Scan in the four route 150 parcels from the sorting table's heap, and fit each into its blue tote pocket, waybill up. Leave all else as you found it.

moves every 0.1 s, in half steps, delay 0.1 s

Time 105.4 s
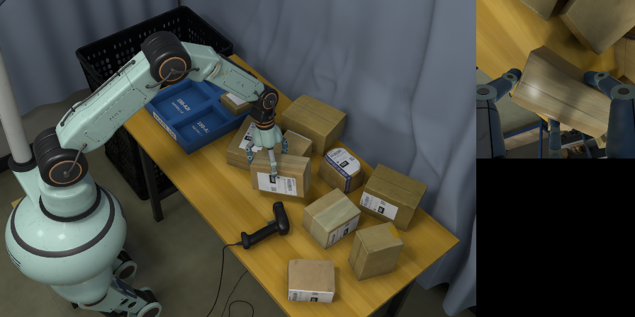C549 R522822525514597480594480471100t500435647i549527646m453526647e454704511

R416480504460464491500
R416490504458464492500
R417506502458466495500
R416518504456468496500
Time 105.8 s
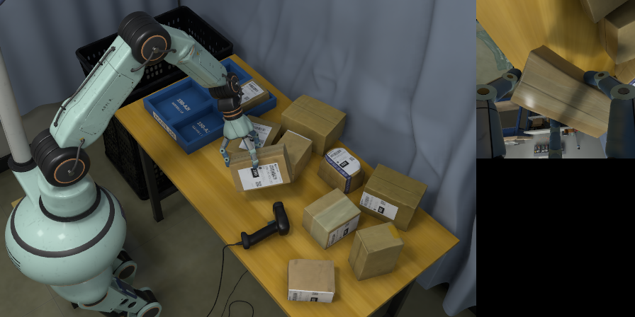C549 R504818525530587460595470505100t500435647i549527646m454526647e442696518

R416534504455470497500
R417542505454470500500
R417546502452474501500
R417548502452476501500
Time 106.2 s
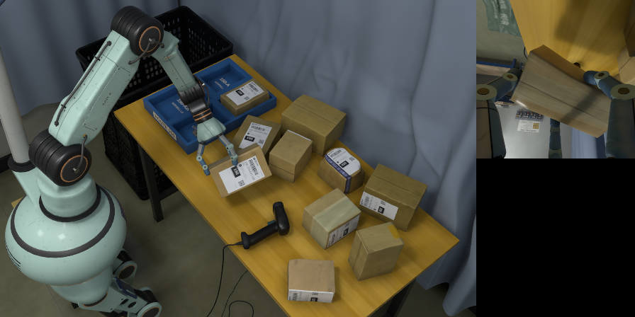C549 R486824525543570443590476538100t500435647i549527646m454525647e435702532

R423552501456478503500i480491499m517493498
R433554501462484504500
R452550501472490502500
R468546500481494501500i478491498
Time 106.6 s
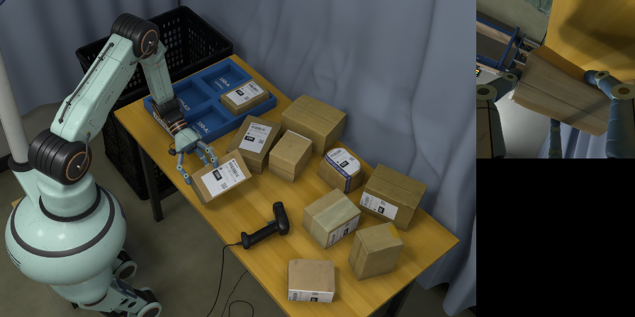C549 R470835525552550431582494557099t500435647i550527646m455526647e429719549

R483534499491496501500
R493522500
R500510500500500500500
hold
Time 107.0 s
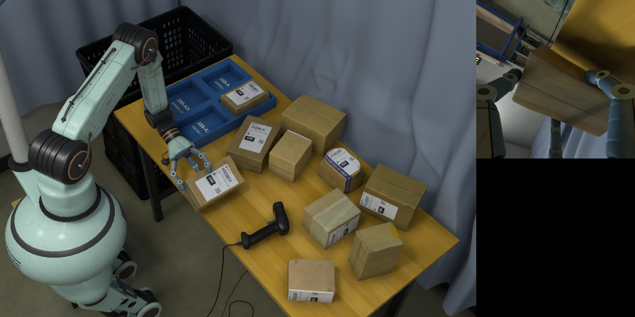C549 R466843525554545428580500560099t500436647i550527646m455526647e427729555

Ri478492498m515492498
hold
hold
R500504500
R498508501501500497500
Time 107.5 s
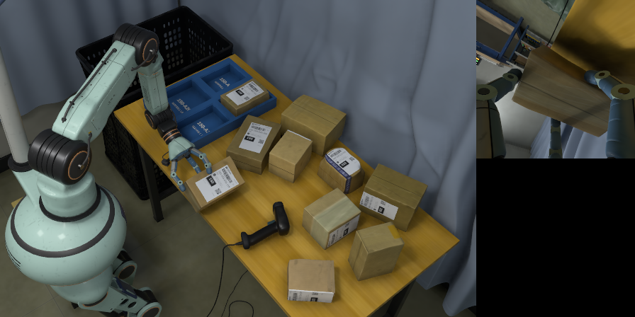C549 R466843525553545428580500560099t500436647i550527647m455526647e427730555

R498510501
R500508500
R500508500499500498500
R500510500i477493498
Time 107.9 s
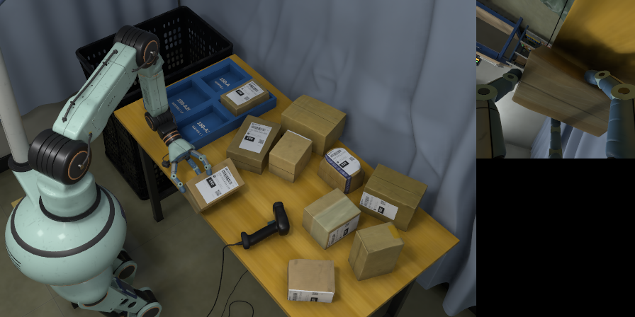C549 R466845525554544428580500560099t500436647i550527647m455526647e428732556

R499510503
R500496500
Ri479492498m518491498
hold
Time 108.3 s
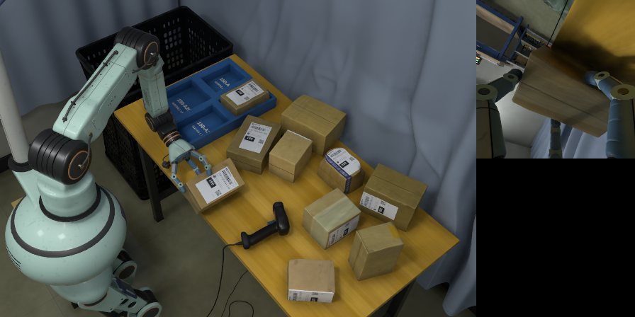C549 R466846526554544428580500560099t500436647i549528647m454526647e428733556

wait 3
R500500500t500506501i488495500m511495500
Rt500501500i498499500m502499500
Rt500498500i501501500m498501500
Rt500496500i502502500m496502500
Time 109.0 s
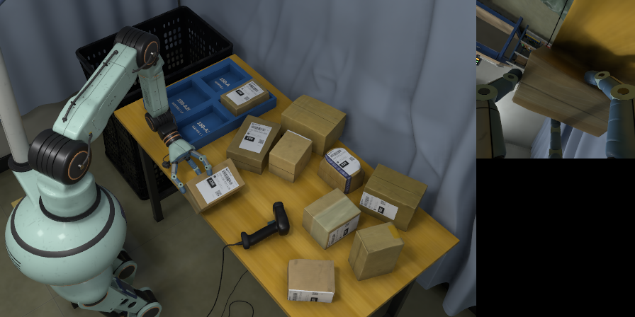C549 R466846525554544428580500560100t500436647i550528647m454527647e428733556

Rt500493499i506504500m490506500
Ri509506500m488507500
Rt500499500i508506500m491505500
Ri505505500
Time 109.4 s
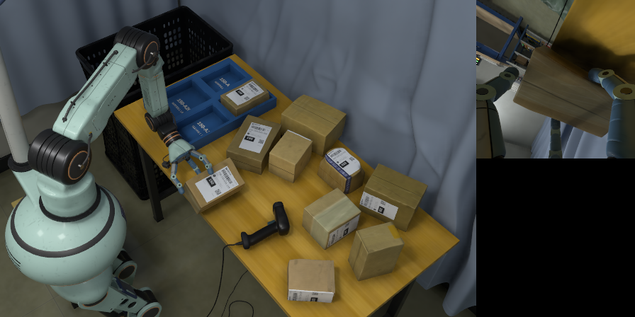C549 R466846525554544428580500560117t500430647i558532647m445532647e428733556

Rt500502500
Ri499502500
Ri497501500
R498502501i496500500
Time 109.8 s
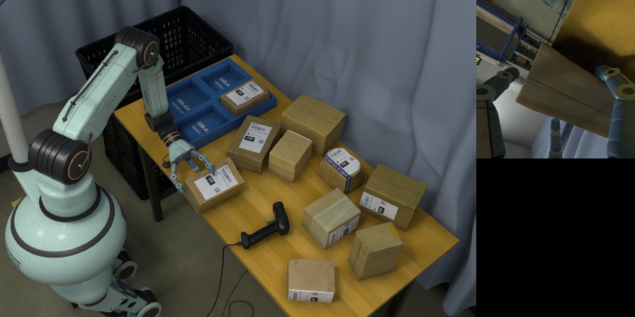C549 R466846525554544428580500560124t500432647i564536646m441534647e428733556

R496506505i495500500
R494510506i495499500
R494512509
R492512510i496499500
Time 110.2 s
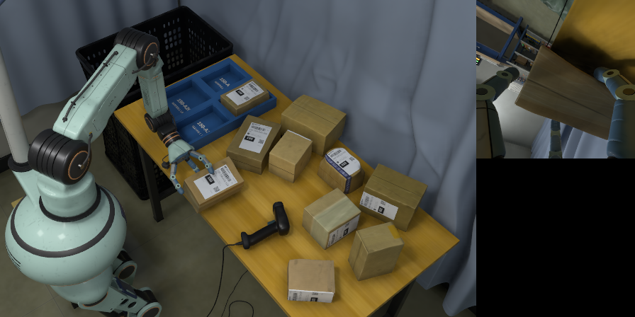C549 R465848526554544428580500560122t500432647i560536646m441534647e427734557

R491508511i497499501
R488502515t500501500i497499501
R486498519i497499501
R485494520i497498500
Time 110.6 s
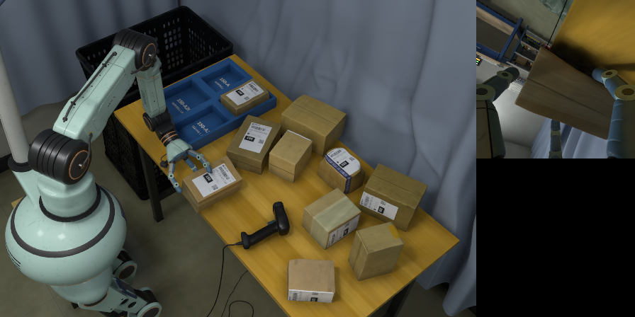C549 R463849529554544428580500560120t500432647i559535647m441534647e425736558

R485492520
R488492515i499499500
R494496509i502500500
hold
